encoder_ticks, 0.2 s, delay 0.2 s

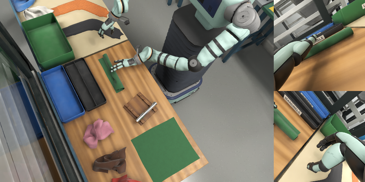R joints 60 52 -64 93 61 -73 82, 575 -202 906, 0 -1 -100, 100 0 0, 46, tips 13 10 104, 17 69 105, 4 69 105. L joints 51 14 -73 64 -7 -58 131, 580 -24 791, 45 -28 -85, -89 -14 -43, 25, tips 47 -87 63, 22 -120 81, 3 -129 86. Torso joints 292. Base. Camera 900 562 1938, -27 -31 -91, -87 49 8
2731,2639,1322,3109,2742,1217,2984,46,13,10,104,17,69,105,4,69,105,2626,2202,1212,2777,1966,1388,3544,25,47,-87,63,22,-120,81,3,-129,86,292,0,0,2048

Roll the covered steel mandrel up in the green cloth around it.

2732,2639,1322,3109,2742,1217,2985,46,13,10,104,17,69,105,4,69,105,2618,2217,1203,2816,1975,1360,3553,25,46,-87,63,23,-120,82,3,-128,87,292,0,0,2048
